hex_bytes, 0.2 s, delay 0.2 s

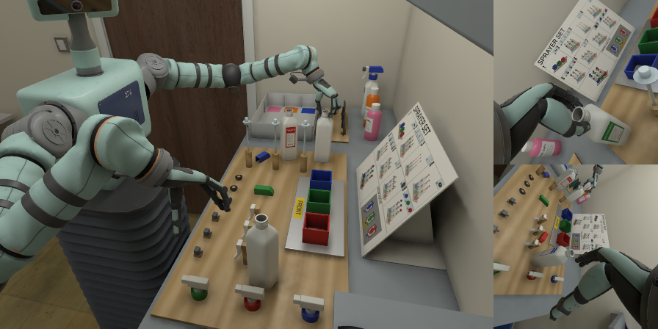R -100 376 441, 22 94 -26, 76 1 65, 81, tips 13 -10 103, 20 89 104, 6 90 105. L 252 450 1058, 0 100 0, -83 0 56, 25, tips 13 -20 105, 20 -57 105, 5 -59 105. Base. Camera 647, -3 52 85, 100 5 0

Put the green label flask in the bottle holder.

800800800800800800000800800800800800800800800800800800800800800800E6F8008397F48017C97F580081D801800800800
